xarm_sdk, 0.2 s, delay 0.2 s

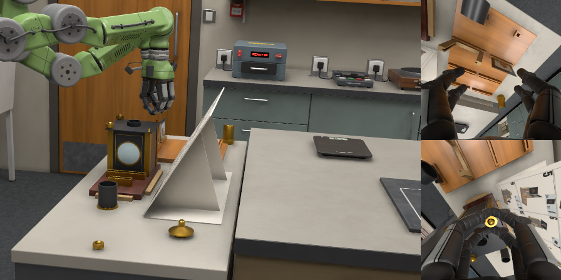R 476 239 190, 0 -1 -100, 92 -40 0, 0, tips 18 -4 145, 18 5 146, -18 4 145, -18 -5 145. L 439 470 171, 18 8 -98, -38 93 0, 93, tips 18 54 147, 18 -54 146, -18 -54 147, -18 54 147. Base. Camera 768 -1437 543, -7 97 -25, 99 9 6
right.set_servo_cartesian([476.4, 239.5, 190.3, 179.8, 0.4, 66.3])
right.set_gripper_position(0)
right.move_thumb(18.4, -3.9, 145.3)
right.move_index(18.4, 5.2, 145.5)
right.move_middle(-18.4, 4.5, 145.3)
right.move_ring(-18.4, -4.6, 145.4)
left.set_servo_cartesian([439.3, 470.3, 170.8, 179.9, 11.5, -157.8])
left.set_gripper_position(625)
left.move_thumb(17.9, 54.3, 146.8)
left.move_index(18.4, -54.5, 146.3)
left.move_middle(-18.4, -54.5, 146.6)
left.move_ring(-18.4, 54.5, 146.8)
base.move(0.0, 0.0, 0.0)

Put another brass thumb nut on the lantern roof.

right.set_servo_cartesian([477.1, 241.2, 189.1, 179.7, 0.0, 66.3])
right.set_gripper_position(1)
right.move_thumb(18.4, 24.7, 125.0)
right.move_index(18.4, -35.3, 113.9)
right.move_middle(-18.4, -35.6, 113.8)
right.move_ring(-18.4, 35.3, 113.9)
left.set_servo_cartesian([439.4, 470.2, 171.4, 179.9, 11.5, -157.6])
left.set_gripper_position(627)
left.move_thumb(18.0, 54.4, 146.8)
left.move_index(18.4, -54.8, 146.3)
left.move_middle(-18.4, -54.8, 146.6)
left.move_ring(-18.4, 54.8, 146.8)
base.move(0.0, -0.1, 0.0)
